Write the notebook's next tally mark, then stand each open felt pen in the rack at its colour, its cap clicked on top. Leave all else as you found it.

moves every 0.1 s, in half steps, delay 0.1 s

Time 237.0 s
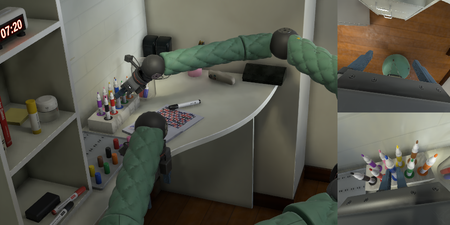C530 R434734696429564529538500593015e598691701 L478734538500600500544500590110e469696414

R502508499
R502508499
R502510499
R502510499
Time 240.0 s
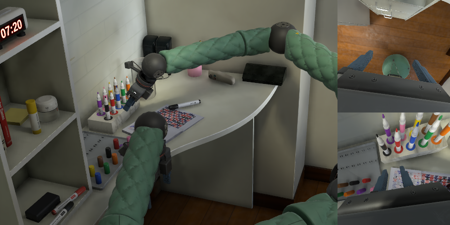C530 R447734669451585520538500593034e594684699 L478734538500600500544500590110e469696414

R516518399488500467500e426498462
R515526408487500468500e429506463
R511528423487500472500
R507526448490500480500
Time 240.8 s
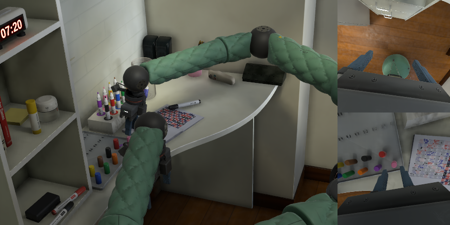C530 R450743641481598508538500592034e576684690 L478734538500600500544500590110e469696414

hold
hold
hold
R502498503
hold
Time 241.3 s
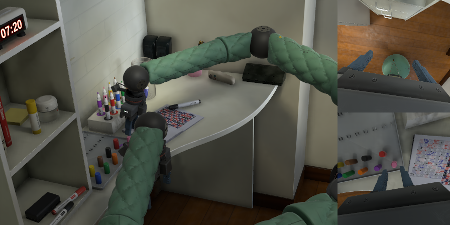C530 R450743641481598508538500592034e576684690 L478734538500600500544500590110e469696413

hold
hold
R501506502e488504494 Le501496504
R500516503
R497530502
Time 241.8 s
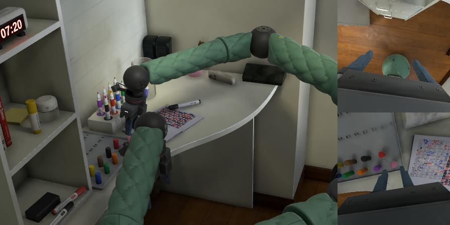C530 R450744642481598508538500592034e576684690 L478734538500600500544500590110e469695413

R495542504
R492540506
R494532505
R497522502
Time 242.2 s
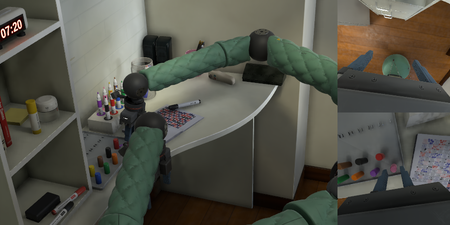C530 R449751643481598508538500592034e575687689 L478734538500600500544500590110e469695413

R501510502
R501502502
hold
hold
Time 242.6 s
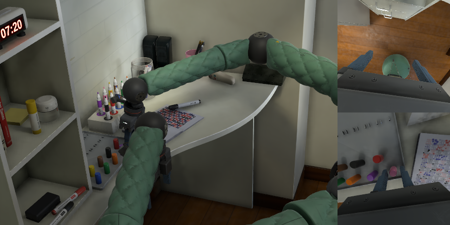C530 R448755643481598508538500592034e575689689 L478734538500600500544500590110e469695413

hold
R503498500500500500466
hold
hold
hold
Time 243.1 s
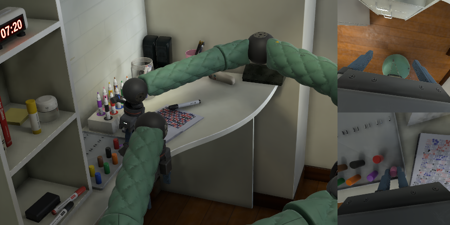C530 R448755643481598508538500592018e574689689 L478734538500600500544500590110e469695413

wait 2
R503490500
R503480500e491496494
R501460504e494486495
R498436511e494478495
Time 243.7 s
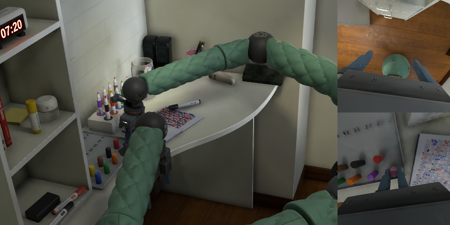C530 R448754643481598508538500592018e575688689 L478734538500600500544500590110e469694413

R496418525e496474495
R490406544e496470495
R485410565e499474496
R479418577e491474491
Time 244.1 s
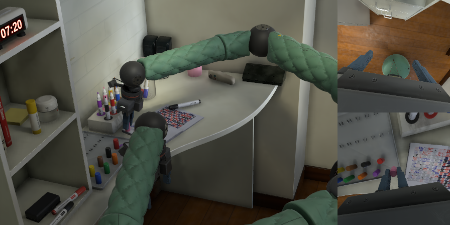C530 R447739648481598508538500592018e576682689 L478734538500600500544500590110e469695413

R475424588
R473434592
R466442593
R463448596
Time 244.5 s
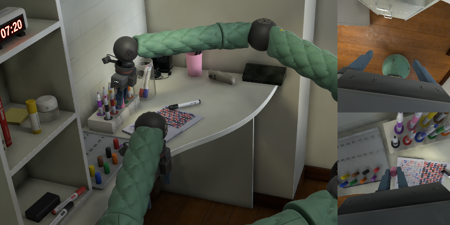C530 R441724665481598508538500592018e576676688 L478734538500600500544500590110e469695413

R454456597e450492465
R446470593e434496454
R441484582e425504444
R442500567
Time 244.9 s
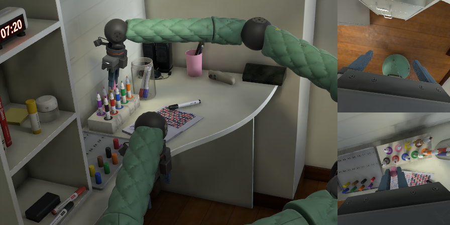C530 R432715685481598507538500593018e569673683 L478734538500600500544500590110e469694413

R457512543
R475514523
R491510509
R500504500
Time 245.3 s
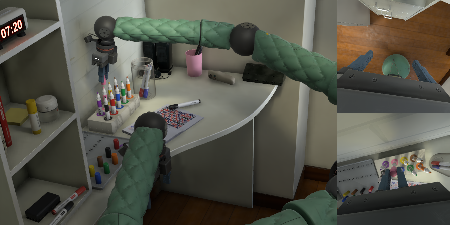C530 R422717695481598508538500592018e559675676 L478734538500600500544500590110e469694413

hold
hold
hold
hold
hold
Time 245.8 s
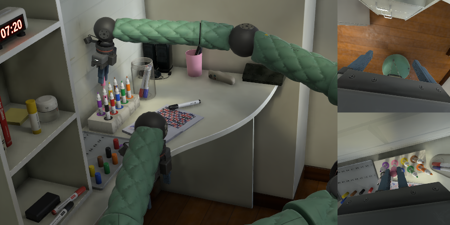C530 R422718695481598508538500592018e559675676 L478734538500600500544500590110e469694413

R504496499
hold
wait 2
R503504500
R503510500
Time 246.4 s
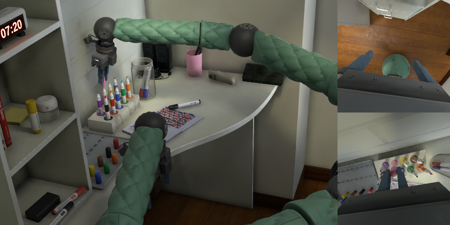C530 R422717695481598508538500592018e559675676 L478734538500600500544500590110e469694413

R504520499
R504526499
R503532500
R503532500
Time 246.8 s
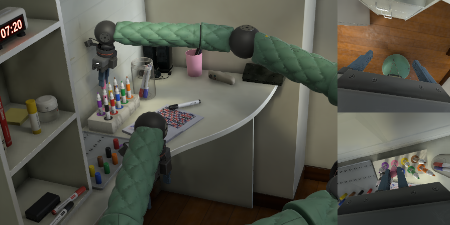C530 R422722695481598508538500592018e559677676 L478734538500600500544500590110e469694413

R502530499
R500524500e480516482
R501524502
R501528502
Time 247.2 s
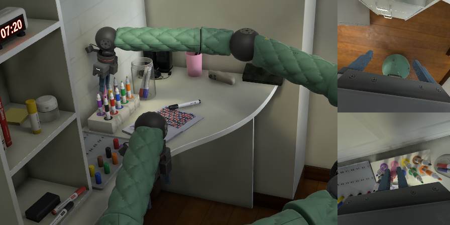C530 R422727695481598508538500592018e559680677 L478734538500600500544500590110e469694413

R501526502
R501518502
R503508500
R504498499
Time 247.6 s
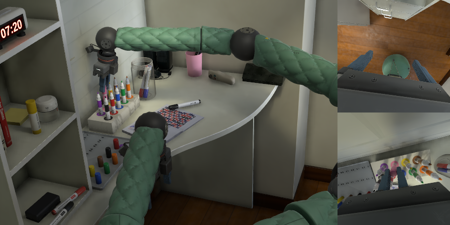C530 R422727695480598509538500592018e559680676 L478734537500600500544500590110e469695414

R504496499
hold
hold
hold
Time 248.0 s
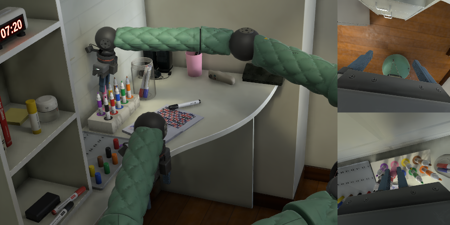C530 R422727695481598508538500592018e559679677 L478734538500600500544500590110e469695413

hold
hold
R503496500500498500516
hold
R504496499500500500500
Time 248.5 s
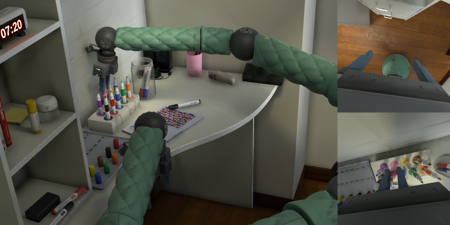C530 R422727695481598508538500593018e559679677 L478734538500600500544500590110e469695413

hold
hold
hold
R502492499
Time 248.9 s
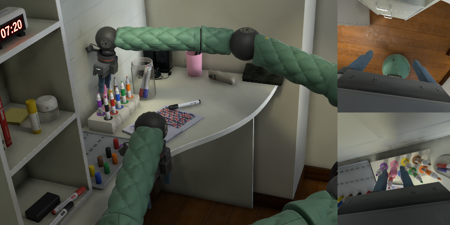C530 R422726695481598508538499593034e559679677 L478734538500600500544500590110e469695413

R502482499
R505468494
R510454483
R516456461
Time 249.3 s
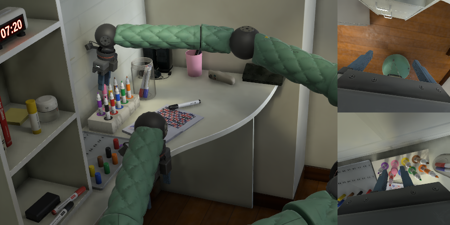C530 R422723694481598508538499593034e559678677 L478734538500600500544500590110e469695413

R525468435e505490504
R532488418e511494509
R535502408
R534518404
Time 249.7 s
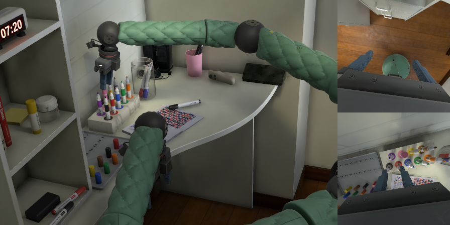C530 R427718681481598509538499593034e564674680 L478734538500600500544500590110e469694413

R533522402
R533528402e500518503
R531532406e497516500
R530542409e493520497
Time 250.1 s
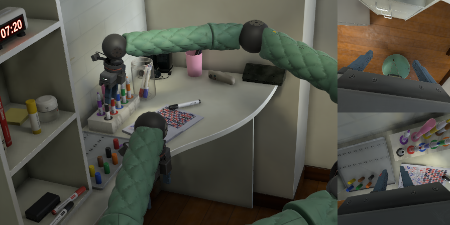C530 R433723661481598509538499593034e568675683 L478734538500600500544500590110e469695413

R528548413497500500500e485524493
R521556423
R515564435
R510564453
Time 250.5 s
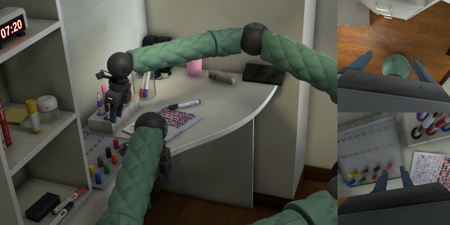C530 R438734644481598508538500593034e568678684 L478734538500600500544500590110e469695413

R506548474
R503526490
R502510496
hold
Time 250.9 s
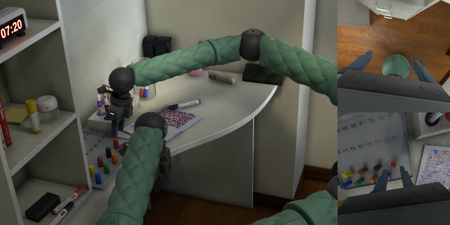C530 R438743639481598508538500593034e566683683 L478734538500600500544500590110e469694413

hold
hold
R501504502
R500514503
R495530504e482520489
